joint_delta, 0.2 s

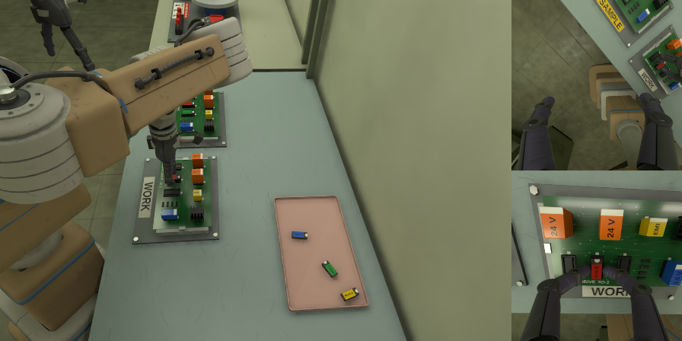R joints 87 5 -120 95 -61 -6 -40, 323 -112 38, -1 -1 -100, -77 -64 2, 18, tips 0 -18 146, 0 17 146. L joints 125 18 -108 121 -67 25 -77, 310 149 274, 0 0 -100, 0 -100 0, 126, tips 0 75 146, 0 -74 147. Torso joints 614. Base. Camera -62 -591 724, 57 34 -74, 56 -83 5

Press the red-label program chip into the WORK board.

R513505508516491506509499t500502500i500499500 B500500500
